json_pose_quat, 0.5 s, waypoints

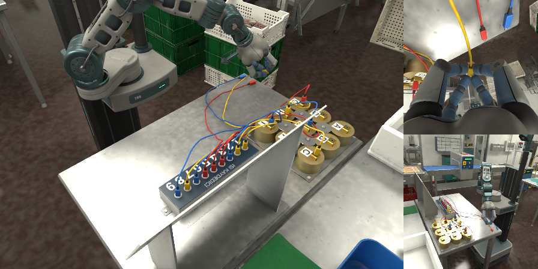R 437 379 96, 21 56 -80, -25 82 51, 14, tips 0 -20 156, 19 0 155, 0 13 153, -13 0 153. Base. Camera 1009 -427 717, -53 46 -71, 66 75 -1
{"arm": {"position": [0.437, 0.379, 0.096], "rotation": [0.140, -0.088, 0.945, 0.283], "gripper": 0.014, "thumb": [0.000, -0.020, 0.156], "index": [0.019, 0.000, 0.155], "middle": [0.000, 0.013, 0.153], "ring": [-0.013, 0.000, 0.153]}, "base": [0.000, 0.000, 0.000]}

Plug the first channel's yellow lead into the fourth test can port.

{"arm": {"position": [0.465, 0.365, 0.166], "rotation": [0.062, 0.420, 0.855, 0.298], "gripper": 0.000, "thumb": [0.000, -0.009, 0.151], "index": [0.002, -0.001, 0.147], "middle": [0.000, 0.002, 0.147], "ring": [-0.002, 0.000, 0.147]}}
